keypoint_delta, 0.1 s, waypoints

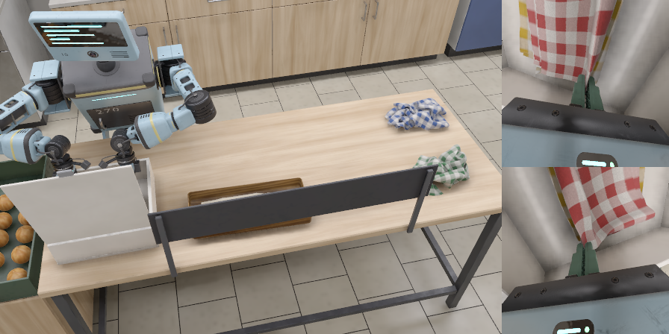R -706 1318 1156, 7 95 -30, 17 -31 -93, 2. L -490 1328 1197, 7 95 -30, -18 31 93, 4. Base. Camera 1386, -2 71 70, 100 3 0

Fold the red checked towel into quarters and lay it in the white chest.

R500499500496506516503495482 L500500501497505513503495483 B499501500
